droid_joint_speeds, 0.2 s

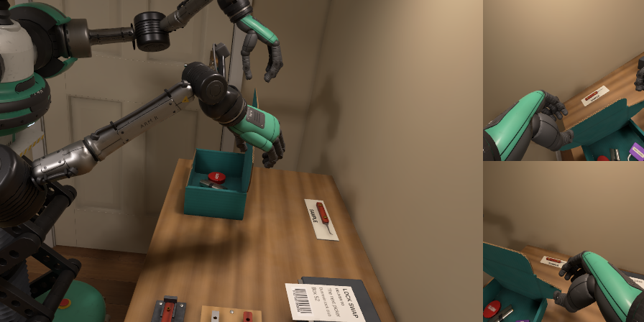R joints 73 43 -41 88 72 -70 43, 635 -160 214, 1 55 -84, 100 0 1, 30, tips 15 24 124, 21 69 125, 4 70 126, -13 70 122, -28 72 109. L joints 105 19 -62 71 60 -92 47, 636 52 313, 1 -9 -100, -100 -1 -1, 29, tips 15 -25 125, 21 -69 125, 4 -69 125, -12 -70 122, -27 -72 110. Torso joints 229. Base. Camera 566 -893 532, 5 90 -43, 99 0 12

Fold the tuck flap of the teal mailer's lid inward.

[0.00, 0.00, 0.00, -0.01, 0.00, 0.00, 0.00, 0.69, 0.000, 0.000, 0.000, 0.000, 0.000, 0.000, 0.000, 0.000, 0.000, 0.000, 0.000, 0.000, 0.000, 0.000, 0.000, -0.11, 0.01, -0.03, 0.04, -0.04, 0.08, 0.00, 0.74, 0.000, -0.015, 0.000, 0.000, 0.015, 0.004, 0.000, 0.015, 0.000, 0.000, 0.013, 0.000, 0.000, 0.017, 0.000, 0.000, 0.000, 0.000, 0.00]
